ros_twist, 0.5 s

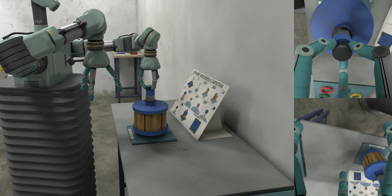R 384 -319 327, 0 0 -100, 0 100 0, 142, tips 0 -82 147, 71 41 147, -71 41 147. L 537 32 251, 0 1 -100, 53 85 1, 27, tips 0 20 146, 20 -9 145, -21 -10 145. Base. Camera 678 -1242 599, -12 95 -30, 99 12 0

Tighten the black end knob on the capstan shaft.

right_twist: {linear: {x: 0.000, y: -0.001, z: 0.000}, angular: {x: 0.00, y: 0.00, z: 0.00}}
right_gripper: {position: 0.142}
right_thumb: {thumb_x: 0.000, thumb_y: 0.000, thumb_z: 0.000}
right_index: {index_x: 0.000, index_y: 0.000, index_z: 0.000}
right_middle: {middle_x: 0.000, middle_y: 0.000, middle_z: 0.000}
left_twist: {linear: {x: 0.000, y: -0.001, z: 0.000}, angular: {x: 0.00, y: 0.01, z: -2.09}}
left_gripper: {position: 0.013}
left_thumb: {thumb_x: -0.002, thumb_y: -0.001, thumb_z: 0.000}
left_index: {index_x: 0.000, index_y: 0.000, index_z: 0.000}
left_middle: {middle_x: -0.001, middle_y: -0.001, middle_z: 0.003}
cmd_vel: {linear: {x: 0.000, y: 0.000}, angular: {z: 0.000}}
